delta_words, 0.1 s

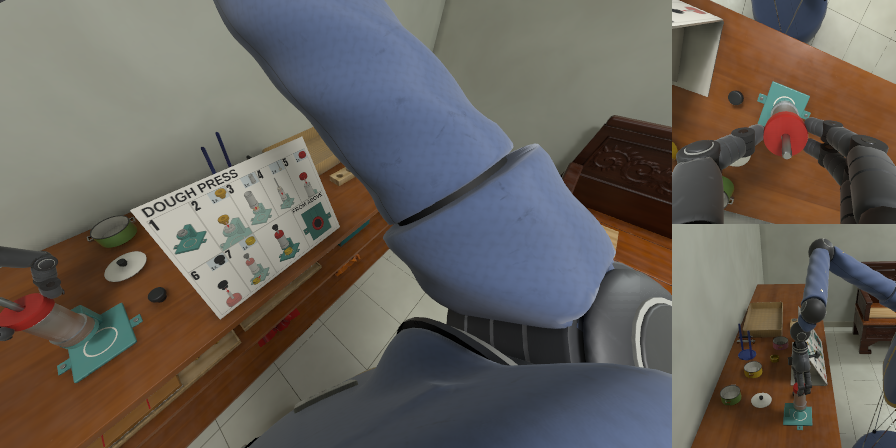R -523 367 156, -1 100 0, -45 -1 -89, 49, tips 0 -36 176, 15 35 178, -15 36 178. Base. Camera 1352, 0 73 69, 100 0 0

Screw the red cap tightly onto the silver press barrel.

R left 1 down 3 near 1 cw 25 close 15t500515496i500487497m500487497
